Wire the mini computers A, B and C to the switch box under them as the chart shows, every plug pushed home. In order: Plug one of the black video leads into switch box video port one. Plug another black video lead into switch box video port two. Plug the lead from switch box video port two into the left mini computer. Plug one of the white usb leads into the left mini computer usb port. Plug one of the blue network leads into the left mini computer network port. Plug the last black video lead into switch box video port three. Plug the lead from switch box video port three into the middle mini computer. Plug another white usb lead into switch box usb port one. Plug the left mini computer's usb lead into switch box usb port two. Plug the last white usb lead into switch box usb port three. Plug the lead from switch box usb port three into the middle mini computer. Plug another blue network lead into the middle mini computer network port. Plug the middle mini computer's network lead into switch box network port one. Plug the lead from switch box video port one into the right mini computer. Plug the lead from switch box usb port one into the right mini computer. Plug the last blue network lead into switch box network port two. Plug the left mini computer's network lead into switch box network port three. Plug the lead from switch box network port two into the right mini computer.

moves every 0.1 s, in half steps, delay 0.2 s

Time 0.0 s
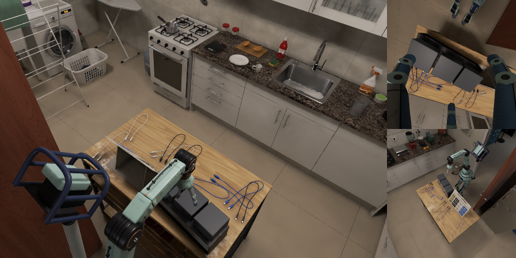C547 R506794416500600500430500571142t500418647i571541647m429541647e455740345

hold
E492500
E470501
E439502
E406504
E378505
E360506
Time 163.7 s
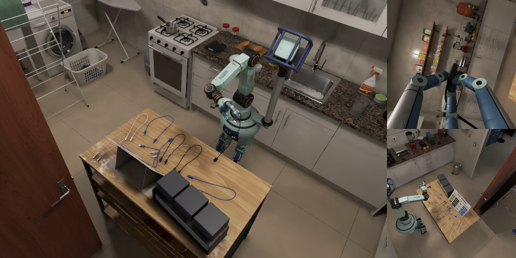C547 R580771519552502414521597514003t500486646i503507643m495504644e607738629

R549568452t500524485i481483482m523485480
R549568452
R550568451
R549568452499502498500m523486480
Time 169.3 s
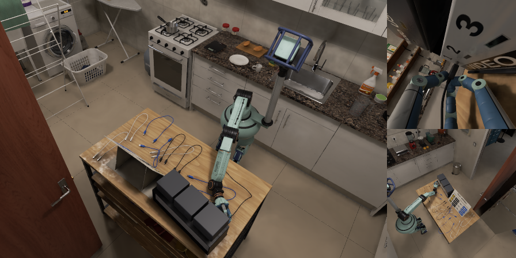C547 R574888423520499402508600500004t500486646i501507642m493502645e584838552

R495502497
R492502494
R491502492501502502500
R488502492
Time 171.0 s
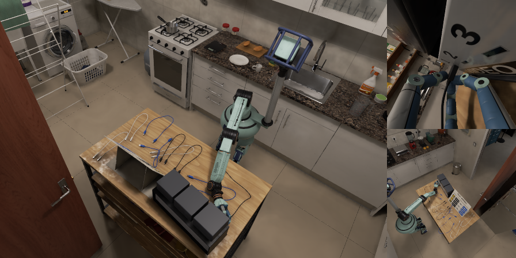C547 R572888421520499402507600500016t500480645i510509643m487507644e584842552

R501500504t500498500i512504501m497502500
R499502508t500501500i510503501m501500500
R500500518i509502501
R498496533
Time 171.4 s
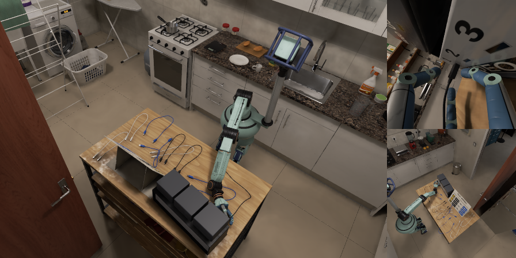C547 R573888422520499402507600500046t500468647i525516646m472516646e584840552

R498494538502498506500i500500501
R495494535505496516500i496499500
R495494532509496524500i495498500
R495494535513494528500
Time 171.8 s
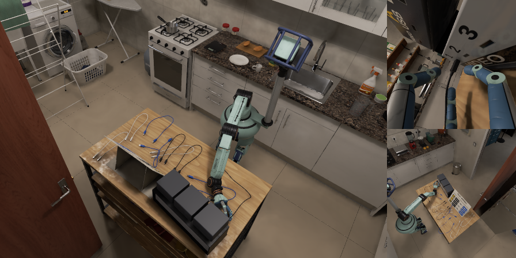C547 R572887429520501402504600502050t500469647i532517647m473516646e582831552

R497492534513494531500
R497490531513494531500i499500500
R499488524514492533500
R500486518514492533500
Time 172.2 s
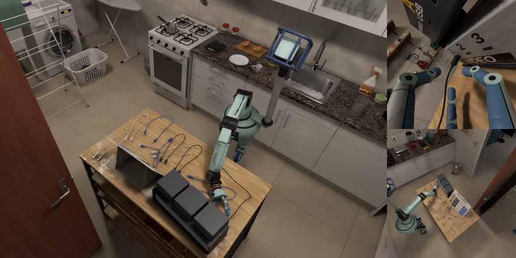C547 R572886436522512403485598508047t500469647i528515647m473516646e580817554

R500486516514494533500
R500486513511494532500
R503484510511492532500
R504484507514492533500
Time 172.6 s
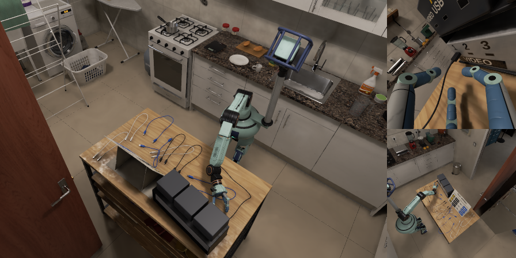C547 R571883441522528406458589517047t500469647i527516647m473516646e580806557

R504484502514494533500
R504484499514494533500
R506482498513494531500
R507482496513494531500
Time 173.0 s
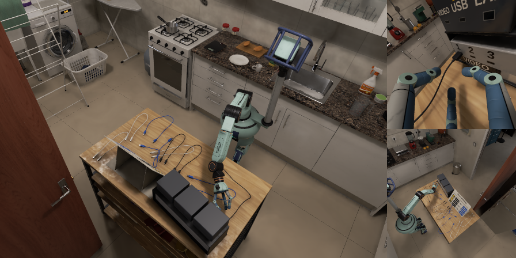C547 R572880442518541411436574521047t500469647i527516647m473516646e582797559

R508482494514494533500
R506480492514494533500
R506482492513496531500
R509484492513494531500
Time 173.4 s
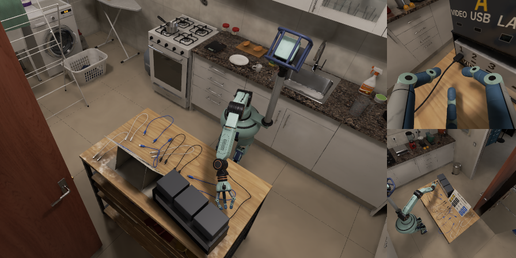C547 R573877441511553416420554524047t500469647i527516647m473516646e586791560

R506484492513494528500
R506486492510496525500
R503490495507498518500
hold
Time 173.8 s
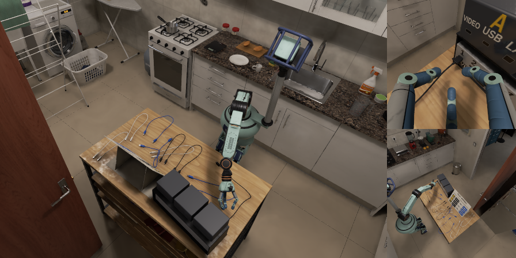C547 R574873440502562421409533524047t500469647i527516647m473516646e590788560

hold
hold
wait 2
R501502502
hold
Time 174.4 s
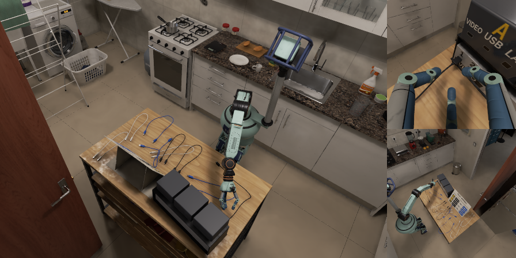C547 R574872439499563423407528524047t500469647i527516647m473516646e592787560

hold
R500498503
R490488516501502502500
R477478532503506503500
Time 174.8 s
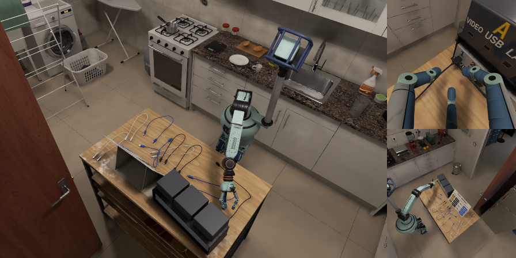C547 R574873439499563423407528524047t500469647i527516647m473516646e592787560

R460480556505510503500
R446488573509514505500
R439498583514518507500
R439504586514518507500
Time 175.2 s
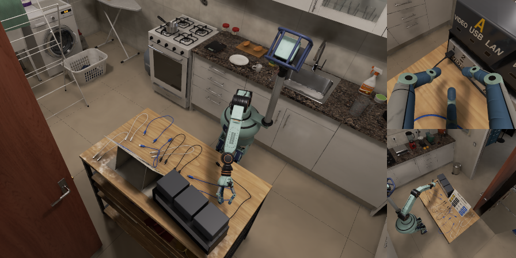C547 R568869448494565425408525529047t500469647i527516647m473516646e591780564

R440508585512518508500
R439512586512518508500
R439514586513518510500
R440516585513518510500
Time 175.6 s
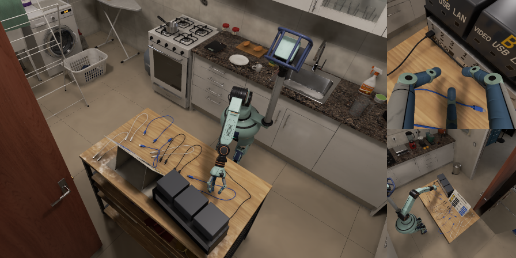C547 R554869466480571432411517543047t500469647i527516647m473516646e589771572

R439520586513520510500
R440522585512520508500
R440522585512520508500
R440522585513518510500
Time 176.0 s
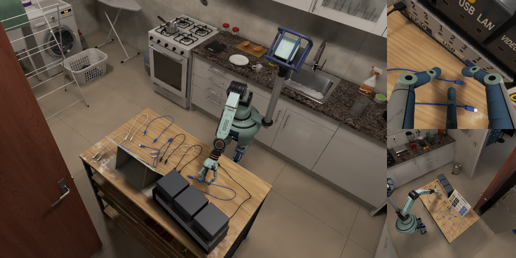C547 R540872484467574442417506556047t500469647i527516647m473516646e587766579

R442524584510518510500
R439526583508518509500
R441528582504516507500
R441532582499516506500
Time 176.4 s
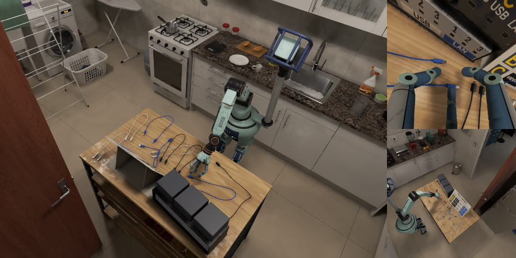C547 R527876503455576453425497566047t500469647i527516647m473516646e583763583

R444534577493512501500
R452534565489508496500
R468534547492506494500
R482530528
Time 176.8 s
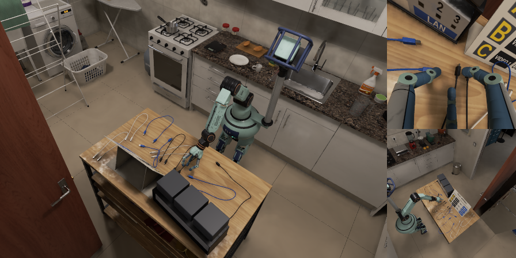C547 R515882519449573455432498573047t500469647i527516647m473516646e577764586

R492518512500502497500
hold
hold
hold
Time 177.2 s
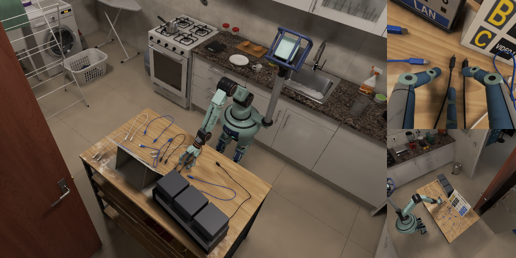C547 R511888524451574454434502575047t500469647i527516647m473516646e572767587

hold
hold
R499500498
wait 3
R478506482501500502500t500505500i495497500m504497500
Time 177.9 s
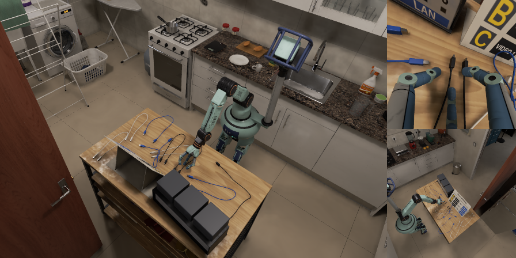C547 R511887524450574454434502575047t500469647i527516647m473516646e572767587

R458514465503498503500
R462522466t500505500i495497500
R474524477501498502500t500504500i496498500m504498500
R486528489t500506498i492496497m507496498
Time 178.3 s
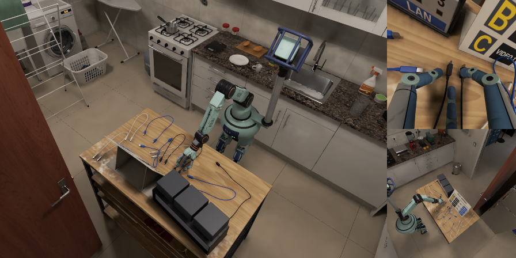C547 R505890519450574455433500574038t500473647i523513647m476514646e569770585

R495528497t500502500i499499500m502499500
R499518498t500506498i492495497m507496497
Rt500499501i502501501m497501502
Rm495502503
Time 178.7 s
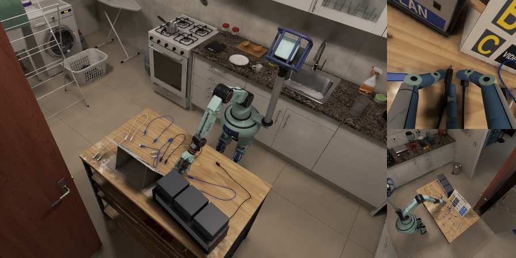C547 R502895517450574455433499574026t500478646i518510646m484510645e566776582

Rm493502503
R500506500t500504501i497498501m499499503
R500508500t500505500i496498500m500498502
R500510500t500506500i496498500m501498502
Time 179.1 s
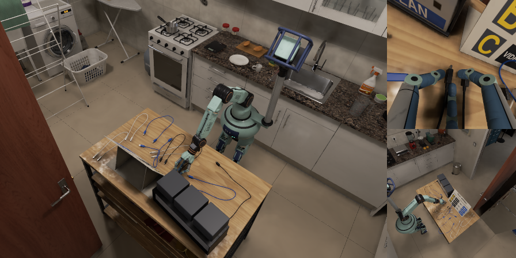C547 R503895517450574455433499574026t500477647i519511646m485510645e566776582

R502510499t500506500i495497500m501498501
R502512499t500501500m496500502
R500512500i496497500
R499512498t500503499i499499500m496499502
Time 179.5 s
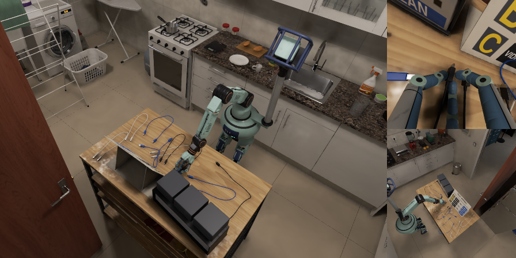C547 R503896517450574455433499574014t500484647i514508647m491509645e566777582

Rt500513494i489494493m505493496
Rt500522489i479488485m515487489
Rt500526484i473483478m521483482
R499508498t500525485i477484482m518483484
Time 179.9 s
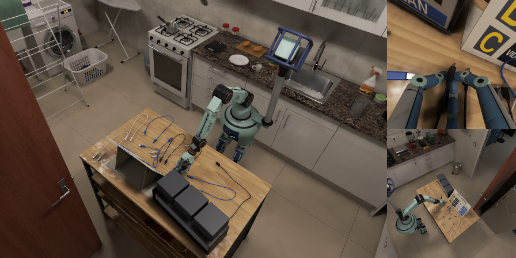C547 R503897517450574455433499574008t500485647i509507645m495508643e566777581

Ri478484482
Rm516483485
hold
R500506500
R500498500
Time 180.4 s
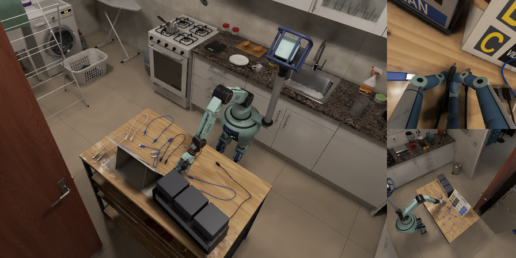C547 R503897517450574455433499574005t500486646i508506644m497507642e565778581

R500488500i479483482m515482485
R499468498t500522487i482485485m513483487
R500456500t500518490i487487490m507485492
R501468502
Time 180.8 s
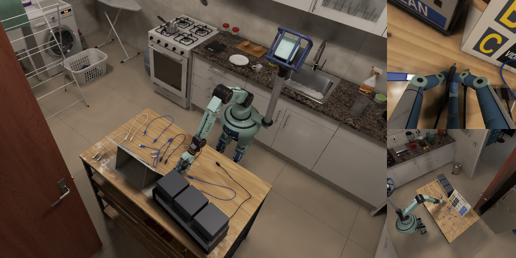C547 R503895517450574455432499574005t500486646i508506644m497507642e566777582

Rt500519490i488487490
hold
hold
R500488500498500501500
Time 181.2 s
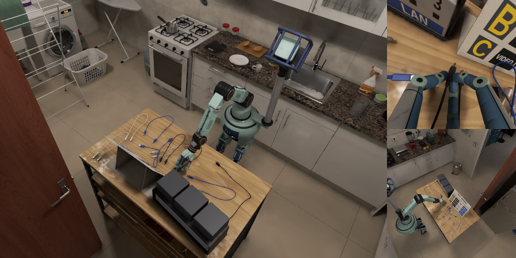C547 R503890517450574455433499574006t500485647i508505644m496507643e568773584

R500474500497500503500t500521489i489487491
R501462502497500503500
R501452502495500504500t500521488m507485492
R501448502495500504500
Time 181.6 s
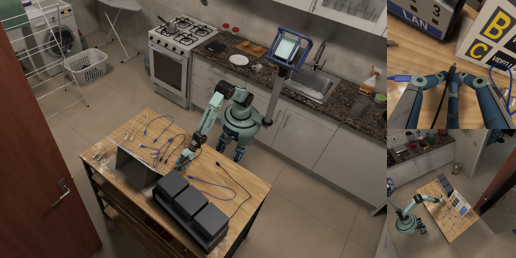C547 R503886517449572454433500574006t500485647i508505644m496506643e569771585

R501448502495500504500
R501436502494502505500
R501424502491502505500t500522488i490487492m506485493
R501412502488502504500
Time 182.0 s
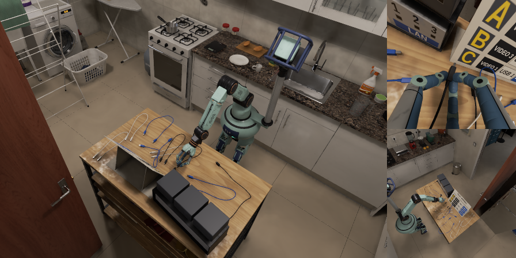C547 R503876517447570451432500574006t500485647i508505644m496506643e572765589

R503402503488502504500
R504396505488502504500
R504396505487502503500t500523487i491487492
R504398505486504501500
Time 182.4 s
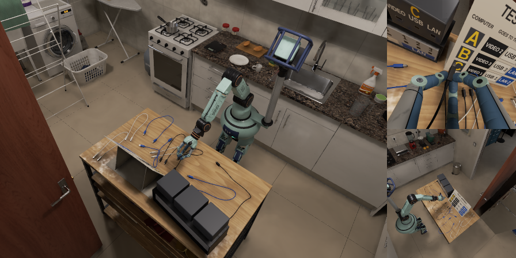C547 R503854518443563446434504575006t500485647i508505645m496506643e579755597

R504396505484504500500
R505398506486504499500
R504398507486504496500t500523486m505484492
R505404506485506494500
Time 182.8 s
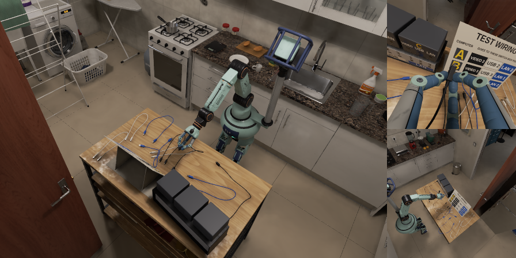C547 R504831519442556441436512576006t500485647i508505645m496506643e588747607

R506408508485506494500
R509406508484506490500t500522487i492487492m505484493
R509402508484504487500
R509396511482504484500
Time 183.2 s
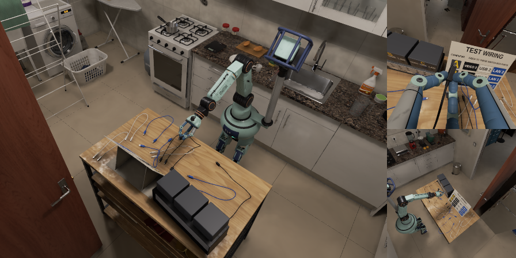C547 R505810520441552438440523576006t500485647i508505645m496506643e596742616

R510396512480504482500i493487493
R511400514481504480500
R511406514482502478500
R511408514479498478500
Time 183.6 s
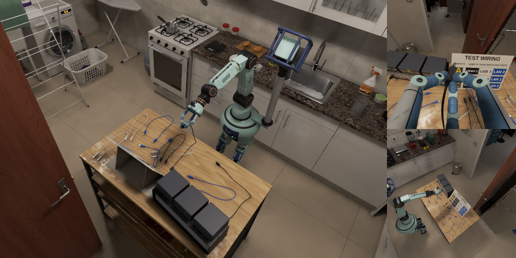C547 R507788523446550433446541574006t500485647i508505645m496506643e602739624

R511414514479494478500
R513418515478492476500i494486493m504484493
R513422515478492476500
R513428515477490478500t500524486i492485492m506483492
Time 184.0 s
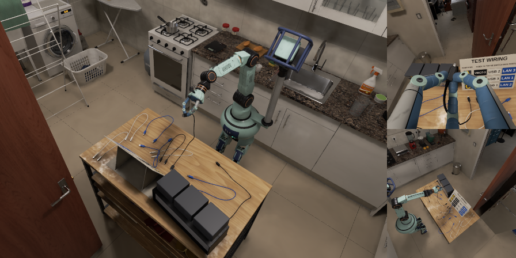C547 R510768526455548424454560565006t500485647i508505645m496506643e606738628

R513436515475486479500t500523487i494486494m504484494
R511442517474482480500t500523486i492485492m506483492
R511448517472480482500t500526484i489483489m509481489
R513454515472480484500t500528482i486482487m512480487
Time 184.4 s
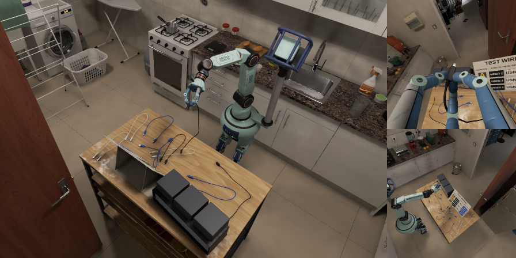C547 R513753529470540413461578549006t500485647i508505645m496506643e606738629

R513460515471480487500m512480486
R513464515471480487500
R511466517470480488500m511480487
R511468517468482490500
